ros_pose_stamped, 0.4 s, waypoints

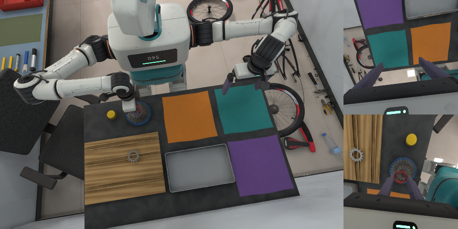R 301 -121 96, 1 0 -100, -100 -1 -1, 44. L 329 339 218, 0 0 -100, 0 -100 0, 128. Base. Camera 635 23 939, -32 2 -95, 15 99 -3
right_pose: {position: {x: 0.3005, y: -0.1208, z: 0.0961}, orientation: {x: -0.709, y: 0.705, z: -0.004, w: 0.002}}
right_gripper: {position: 0.0438}
left_pose: {position: {x: 0.3290, y: 0.3393, z: 0.2177}, orientation: {x: 1.000, y: 0.000, z: 0.000, w: 0.001}}
left_gripper: {position: 0.1280}
base: {forward: 0.0000, left: 0.0000, turn_left: 0.000}

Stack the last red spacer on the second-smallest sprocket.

right_pose: {position: {x: 0.2903, y: -0.1235, z: 0.0839}, orientation: {x: -0.709, y: 0.705, z: -0.001, w: -0.001}}
right_gripper: {position: 0.0325}
left_pose: {position: {x: 0.3292, y: 0.3393, z: 0.2176}, orientation: {x: 1.000, y: 0.000, z: 0.000, w: 0.000}}
